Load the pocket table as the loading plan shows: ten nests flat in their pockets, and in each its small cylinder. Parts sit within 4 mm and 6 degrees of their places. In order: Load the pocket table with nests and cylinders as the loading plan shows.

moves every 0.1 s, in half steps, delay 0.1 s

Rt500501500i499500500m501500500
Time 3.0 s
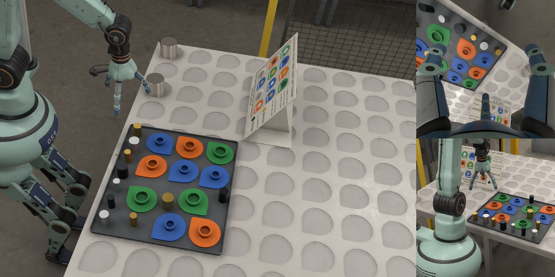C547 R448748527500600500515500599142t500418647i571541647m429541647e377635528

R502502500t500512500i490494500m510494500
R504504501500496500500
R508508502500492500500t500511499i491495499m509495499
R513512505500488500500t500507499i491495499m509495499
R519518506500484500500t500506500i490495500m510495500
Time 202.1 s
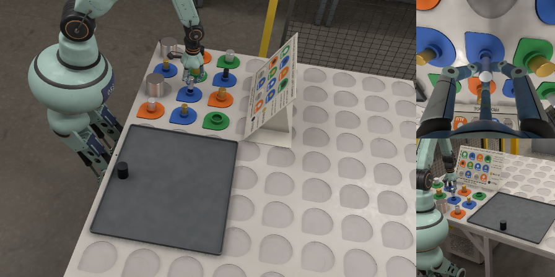C547 R504800611500600500555500583018t500484646i515508646m485509646e465660605

R499522498
R500522500502500500500
R500518500
R500520500
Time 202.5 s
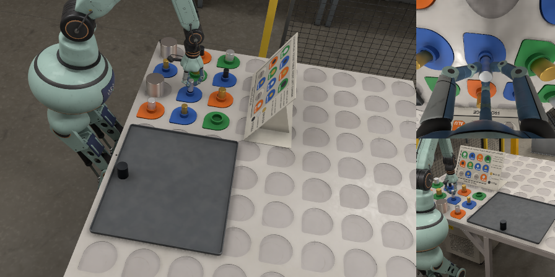C547 R504805611499600501555500583018t500484646i515508646m485509646e468663605

R500524500t500519490i476487484m524484483
R500520500t500507497i491495496m509494496
R500514500t500499500i501500500m499500500
Rt500497500i503501500m498502500
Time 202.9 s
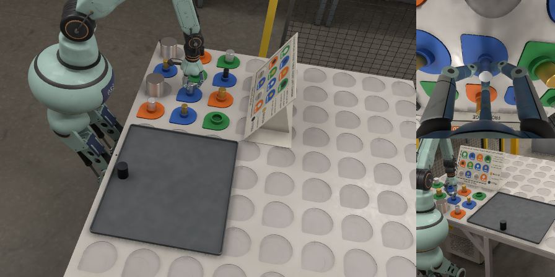C547 R504809611499600501555500583020t500482646i515509646m484509647e471666605

Rt500495500i504502500m496503500
Rt500493500i506504500m494504500
Rt500494500m495503500
Rm497501500
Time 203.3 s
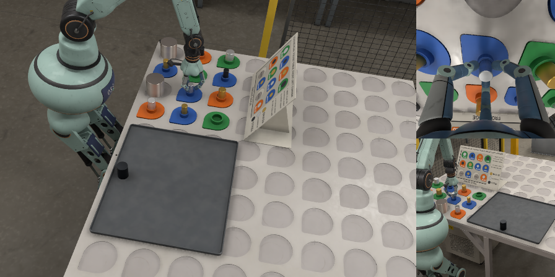C547 R504809611500600501555500583033t500475646i521512646m479513647e471666605

R498498500t500499500
R497490497
R494480490
R483470476
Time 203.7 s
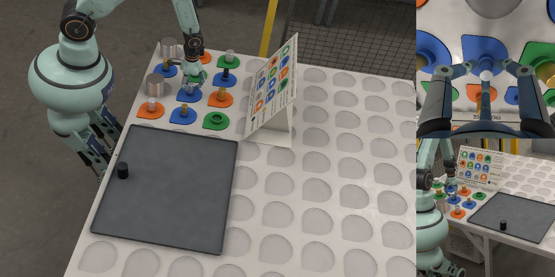C547 R503807610500600501556500583036t500474646i523513647m478513647e469664605

R467466455t500494500i505503500m495503500
R450468431500502500500t500492500i507504500m493504500
R440472412
R436480403t500496500
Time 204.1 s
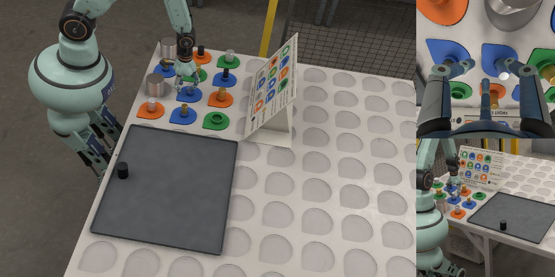C547 R494800597500600501556499583049t500467646i528516647m472516647e461657597

R434486396
R436492397498502501500
R436494395
R439496393
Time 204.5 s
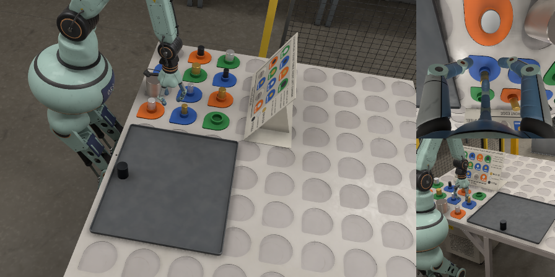C547 R480798574500600501557499582052t500466646i529517647m471517647e454652584

R441498394
R441498390498502500500
R443498390
R443498390
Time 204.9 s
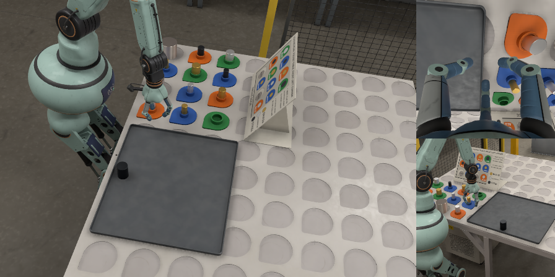C547 R468797550501600501558499582052t500466646i529517647m471517647e448652571

R446498389
R448498387498502501500
R450498388
R452500388
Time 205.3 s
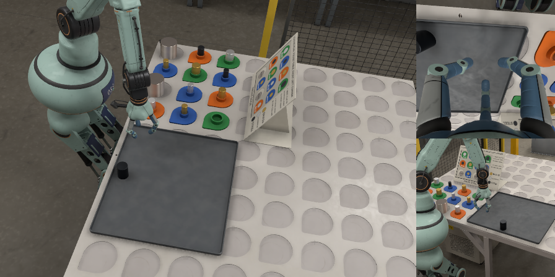C547 R457796526501600501559499581052t500466646i529517647m471517647e441654558

R456502389
R462504399498502501500
R467506412
R475508431
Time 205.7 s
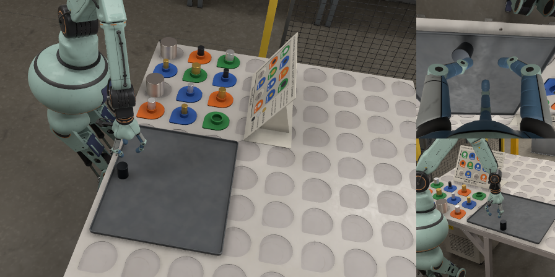C547 R449797504501600501559499581052t500466646i529517647m471517647e436659547

R482508446
R489510467
R494510482
R497506493
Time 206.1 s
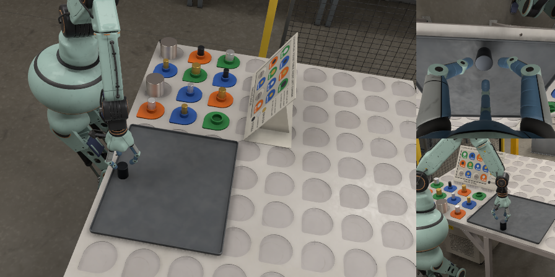C547 R446799496500600500559500581052t500466646i529517647m471517647e434663542

hold
hold
R500500500
R500502500
R500514500
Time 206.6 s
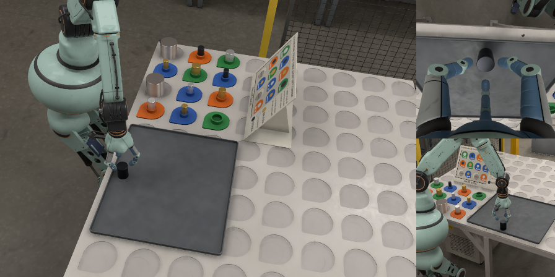C547 R446799496500600500559500581052t500466646i529517647m471517647e434663541

R500528500
R500536500
R502536500t500504500i497498500m503498500
R502528500t500506499i493496498m508496498
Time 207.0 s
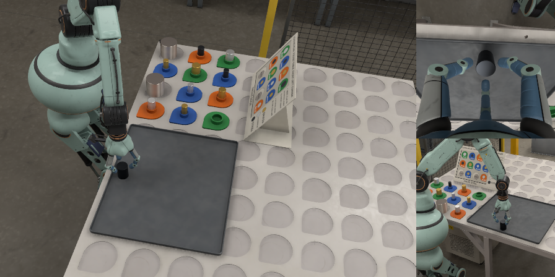C547 R446805496500600500559500581052t500466646i529517647m471517647e436667538

R500518500t500504500i496498500m504498500
Rt500504500i496498500m504498500
Rt500503501i498498501m503498501
R500500500t500504500i497498500m504498500
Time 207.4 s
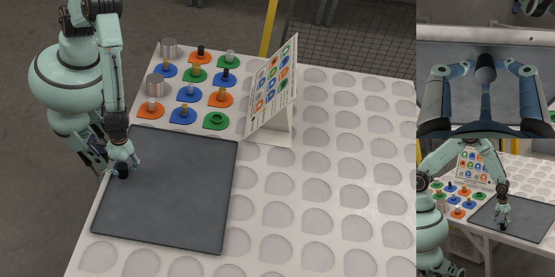C547 R446808496500600500559500581040t500472646i524514646m476514646e437669537

Rt500505500i496498500m504497500
Rt500501500i499499500m500500499
Rt500510496i488493495m513492494
Rt500520491i476486487m525485486
Rt500521490i475486485m526485485
R505494503t500518492i478487488m524486487
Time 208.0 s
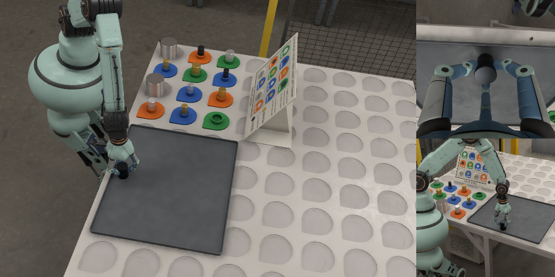C547 R446809496500600500559500581033t500475646i521512646m479513646e437669537

R510488509t500518492m523486487
R524484520t500519491i477487487m525485486
R537482533t500522489i474485484m527484483
R555478548t500525487i471484481m530482480
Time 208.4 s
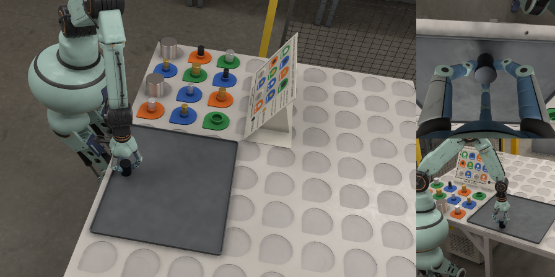C547 R451806501500600500559500581033t500475646i521512646m479513646e439667540

R569478557t500526487i470483480m531481479
R582482570t500525487
R589486576i470483480
R592486579502502500500
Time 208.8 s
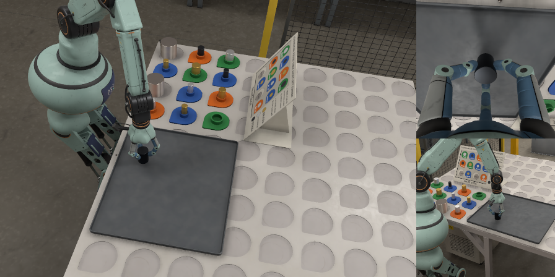C547 R468803515500600499559501581033t500475646i521512646m479513646e448663551

R592486579
R592488579
R594488579
R596488582
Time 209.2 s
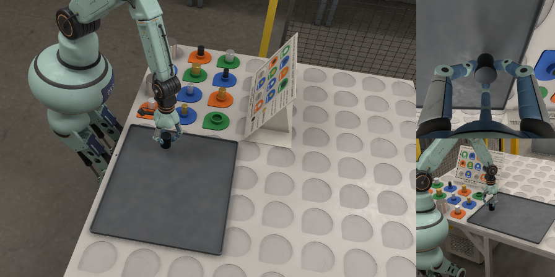C547 R488801533499600500560501580033t500476646i521512646m479513646e457663563

R592488579
R594488579
R594488579
R592490579
